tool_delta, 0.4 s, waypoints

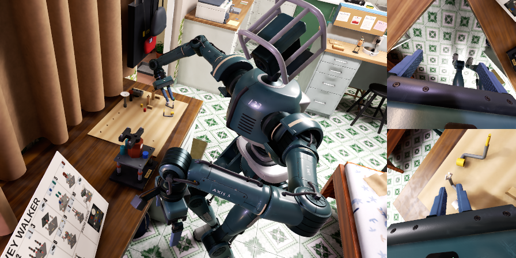R -8 870 1352, 48 74 -47, -81 17 -56, 20. L 25 639 414, 0 100 0, -37 0 93, 110. Base. Camera 930, 9 62 78, 99 -15 0

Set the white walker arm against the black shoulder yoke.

R503500542500501501500 L500500500 B500500500
